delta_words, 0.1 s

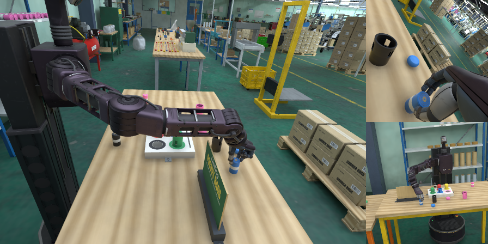R 210 430 537, 0 100 0, 81 0 59, 29, tips 13 17 104, 20 59 105, 5 58 105, -8 34 55, -18 33 50. Base. Camera 1343, 3 48 88, 100 -7 0

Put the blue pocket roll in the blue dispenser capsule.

R down 1 close 8t500504500i500495500m500495500r500500500l500500500 B500500500
